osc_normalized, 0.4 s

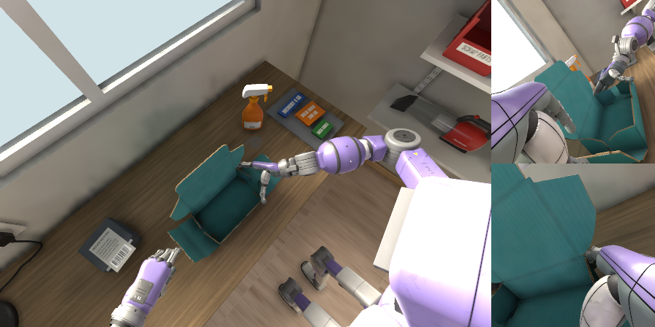R 530 35 846, -10 88 -46, 99 4 -13, 96, tips 23 -36 108, 22 129 109, 4 130 115, -17 142 101. L 467 326 954, 22 -36 -91, -47 77 -42, 22, tips 15 -21 124, 15 -73 126, 6 -44 74, -10 -41 66. Base. Camera 359 191 1577, 30 -27 -92, -64 -77 1

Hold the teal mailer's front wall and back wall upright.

[0.012, 0.000, -0.001, 0.000, 0.000, 0.000, -1.00, 0.054, -0.025, -0.015, 0.003, 0.020, -0.011, 0.001, -0.006, 0.001, -0.001, 0.010, -0.010, 0.049, 0.169, -0.395, -0.106, -0.058, -0.180, 0.54, 0.000, 0.000, 0.000, 0.000, 0.000, 0.000, 0.000, 0.000, 0.000, 0.000, 0.000, 0.000, 0.000, 0.000, 0.000]
